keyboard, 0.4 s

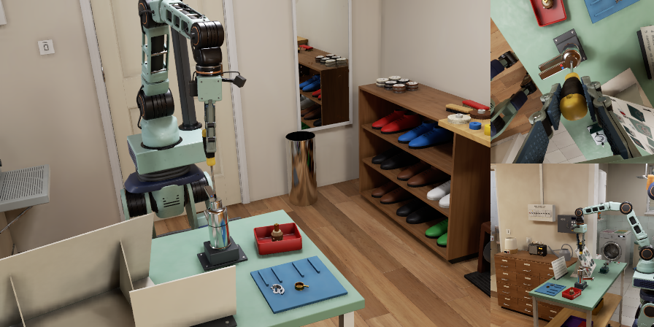R -132 478 1362, -8 100 -1, 13 0 -99, 31. Base. Camera 838, -3 37 93, 100 8 0

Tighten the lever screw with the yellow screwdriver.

> a1 s4 e47 x8
